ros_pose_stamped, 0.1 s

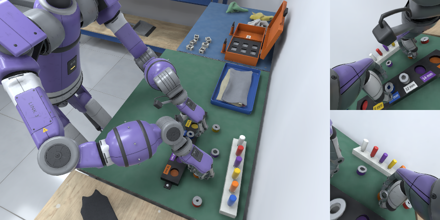R 602 -125 21, 0 0 -100, 100 1 0, 22, tips 15 28 124, 24 64 125, 6 65 125, -10 44 55. L 526 10 53, 0 0 -100, -100 -1 0, 41, tips 15 -19 125, 23 -75 126, 6 -75 125, -10 -40 66. Base. Camera 648 -516 731, -27 63 -73, 92 40 0
right_pose: {position: {x: 0.6020, y: -0.1247, z: 0.0208}, orientation: {x: 0.704, y: 0.710, z: -0.001, w: 0.000}}
right_gripper: {position: 0.0220}
right_thumb: {thumb_x: 0.0149, thumb_y: 0.0275, thumb_z: 0.1241}
right_index: {index_x: 0.0241, index_y: 0.0643, index_z: 0.1254}
right_middle: {middle_x: 0.0059, middle_y: 0.0649, middle_z: 0.1250}
right_ring: {ring_x: -0.0099, ring_y: 0.0436, ring_z: 0.0555}
left_pose: {position: {x: 0.5261, y: 0.0104, z: 0.0528}, orientation: {x: 0.710, y: -0.704, z: 0.002, w: 0.000}}
left_gripper: {position: 0.0413}
left_thumb: {thumb_x: 0.0147, thumb_y: -0.0187, thumb_z: 0.1247}
left_index: {index_x: 0.0234, index_y: -0.0748, index_z: 0.1256}
left_middle: {middle_x: 0.0064, middle_y: -0.0752, middle_z: 0.1252}
left_ring: {ring_x: -0.0099, ring_y: -0.0404, ring_z: 0.0659}
base: {forward: 0.0000, left: 0.0000, turn_left: 0.000}

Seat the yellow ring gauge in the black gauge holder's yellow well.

right_pose: {position: {x: 0.6020, y: -0.1247, z: 0.0239}, orientation: {x: 0.704, y: 0.710, z: -0.001, w: 0.000}}
right_gripper: {position: 0.0076}
right_thumb: {thumb_x: 0.0165, thumb_y: 0.0413, thumb_z: 0.1202}
right_index: {index_x: 0.0228, index_y: 0.0566, index_z: 0.1233}
right_middle: {middle_x: 0.0055, middle_y: 0.0590, middle_z: 0.1229}
right_ring: {ring_x: -0.0099, ring_y: 0.0437, ring_z: 0.0555}
left_pose: {position: {x: 0.5335, y: 0.0174, z: 0.0553}, orientation: {x: 0.710, y: -0.704, z: 0.002, w: 0.000}}
left_gripper: {position: 0.0412}
left_thumb: {thumb_x: 0.0148, thumb_y: -0.0185, thumb_z: 0.1247}
left_index: {index_x: 0.0236, index_y: -0.0757, index_z: 0.1257}
left_middle: {middle_x: 0.0064, middle_y: -0.0758, middle_z: 0.1253}
left_ring: {ring_x: -0.0099, ring_y: -0.0404, ring_z: 0.0656}
base: {forward: 0.0000, left: 0.0002, turn_left: 0.000}
